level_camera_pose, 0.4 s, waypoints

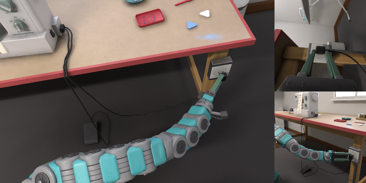R 256 819 584, 56 0 83, -1 100 0, 35. Camera 1379, -10 82 56, 99 12 0
R564705396556500583499600500035

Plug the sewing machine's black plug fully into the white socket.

R564705397556500583500600500000
